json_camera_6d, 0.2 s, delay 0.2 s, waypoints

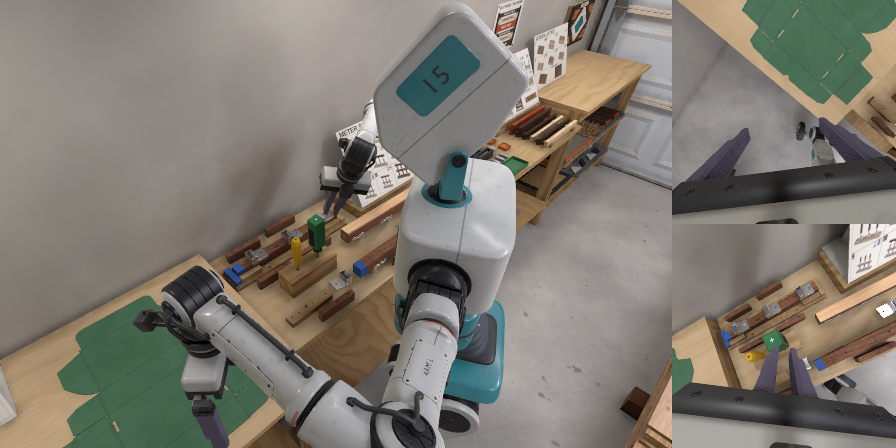R -14 -42 1201, -27 51 82, 96 9 27, 19. L -179 290 687, 0 77 64, -2 -64 77, 128. Base. Camera 1020, -1 -77 -64
{"right": {"position": [-0.014, -0.042, 1.201], "rotation": [-0.061, -0.856, 0.513, 0.960, 0.090, 0.265], "gripper": 0.019}, "left": {"position": [-0.179, 0.290, 0.687], "rotation": [-1.000, 0.013, -0.010, -0.016, -0.641, 0.768], "gripper": 0.128}, "base": [0.000, 0.000, 0.000]}

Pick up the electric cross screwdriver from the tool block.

{"right": {"position": [-0.019, -0.026, 1.189], "rotation": [-0.544, -0.812, 0.213, 0.771, -0.384, 0.509], "gripper": 0.019}, "left": {"position": [-0.179, 0.289, 0.687], "rotation": [-1.000, 0.013, -0.010, -0.016, -0.641, 0.767], "gripper": 0.128}, "base": [0.000, 0.000, 0.000]}
